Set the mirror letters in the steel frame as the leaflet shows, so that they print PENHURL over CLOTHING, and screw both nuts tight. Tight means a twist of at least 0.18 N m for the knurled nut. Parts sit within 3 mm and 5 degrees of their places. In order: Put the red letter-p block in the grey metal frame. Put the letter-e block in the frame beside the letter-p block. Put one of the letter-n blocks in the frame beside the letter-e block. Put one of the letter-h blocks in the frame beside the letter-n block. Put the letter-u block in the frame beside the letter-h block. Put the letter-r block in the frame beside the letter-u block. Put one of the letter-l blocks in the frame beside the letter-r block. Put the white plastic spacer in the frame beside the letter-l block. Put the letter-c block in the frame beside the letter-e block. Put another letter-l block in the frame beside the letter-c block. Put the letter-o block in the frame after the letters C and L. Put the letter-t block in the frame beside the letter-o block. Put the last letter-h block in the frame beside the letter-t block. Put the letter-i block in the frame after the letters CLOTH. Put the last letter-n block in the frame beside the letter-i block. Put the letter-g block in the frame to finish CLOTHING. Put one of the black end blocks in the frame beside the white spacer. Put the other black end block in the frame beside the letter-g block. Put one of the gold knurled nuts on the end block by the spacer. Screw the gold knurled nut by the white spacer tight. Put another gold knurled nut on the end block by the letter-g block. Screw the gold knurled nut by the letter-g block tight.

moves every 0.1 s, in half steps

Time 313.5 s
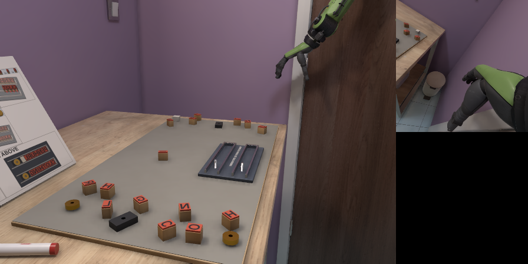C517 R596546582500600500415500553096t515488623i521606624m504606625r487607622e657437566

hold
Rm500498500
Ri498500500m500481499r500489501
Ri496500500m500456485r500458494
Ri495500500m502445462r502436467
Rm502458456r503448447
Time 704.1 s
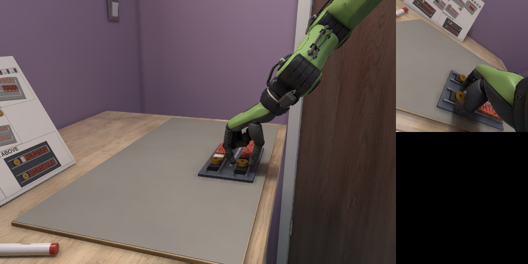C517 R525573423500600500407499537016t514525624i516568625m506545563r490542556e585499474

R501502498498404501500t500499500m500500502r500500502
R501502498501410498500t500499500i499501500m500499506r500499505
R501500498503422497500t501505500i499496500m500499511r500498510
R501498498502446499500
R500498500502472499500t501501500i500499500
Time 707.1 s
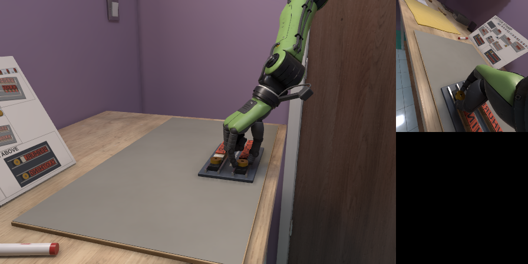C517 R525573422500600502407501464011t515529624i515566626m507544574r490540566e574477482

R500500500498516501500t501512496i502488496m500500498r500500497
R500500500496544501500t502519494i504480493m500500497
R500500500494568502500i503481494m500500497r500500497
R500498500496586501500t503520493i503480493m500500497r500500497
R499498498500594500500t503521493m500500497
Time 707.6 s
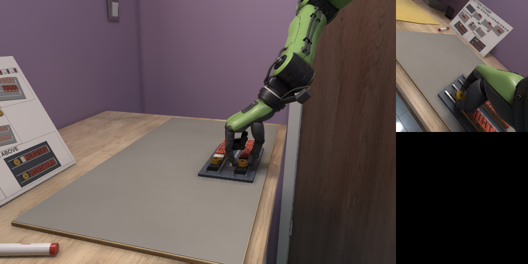C517 R525573423500600499400500506009t515530624i516564625m507544570r490540563e581489480

R499498498502598499500m500500497r500500497
R499498498501596498500t502519494i502482494m500500497r500501497
R498498501500588500500t503518494i502483494m500500497
R500498500501576502500t503516495i502484495m500500497r500501497
R501498502501554502500t503514496i503486496m500500497
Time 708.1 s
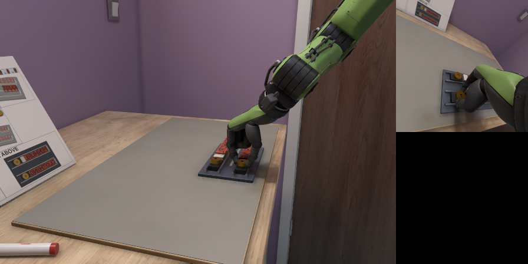C517 R525573422500600499435501576008t515531624i515564625m507544566r490541558e586511463

R499498502502532501500t502513496i502487496r500501498
Rt503512497i501487496m500501498
Rt504512497i501488496r500501499
R501500502500500500500t505512497i501489497r500501499
Rt505512497i501490497
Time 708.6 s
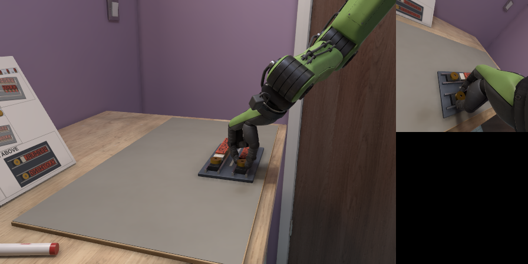C517 R525573422499600500446500584010t514529624i516564625m507545563r490543556e585513459

Rt503508498i500493498
R500500500500492500500t500502499i500498499
R501500502501480498500t499499500i500501500r500499501
R500500500499456498500t499498500i500503500
R500500500499432498500t499497500i500504500
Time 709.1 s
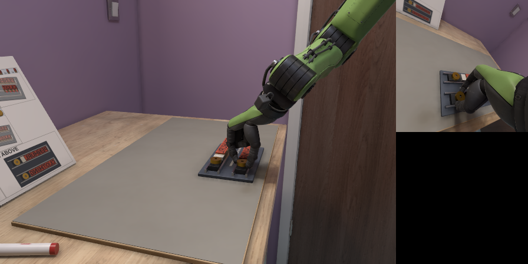C517 R525573423500600500434500575013t514527624i516565625m507545563r490542556e586510463

R502500499500414500500i500503500
R502500499501406502500i500501500
R501500498499402502500t500499500m500500501
R501500498498404501500t501499500i500501500m500499505r500499504
R503500497501410498500m500498507r500499505
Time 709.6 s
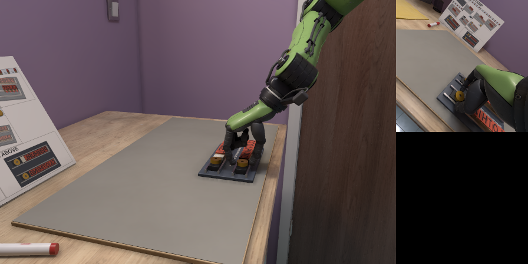C517 R525573423499600500401499512017t513524624i516568625m507545563r490542557e581489480

R501500498503422497500t501505500i499498500m499499510r500498509
R501500498504446499500t501505500
R502500499502472499500
R500500500500496500500t501500500
R500498500498516499500t501510497i501489497m500500499r500501499
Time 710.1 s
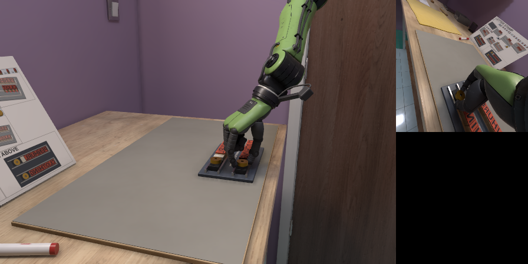C517 R525573423500600503407501463012t515528624i515567625m506543574r490540566e574478482

R500500500494544500500t502517495i503483495m500500497r500500497
R500500500494568502500t501513497i502488497
R499500498499586502500t502512497m500500497r500500497
R499498498501594502500t503515496i501487496m500500497r500500497
R499498498500598500500t504517495i502485496m500500497
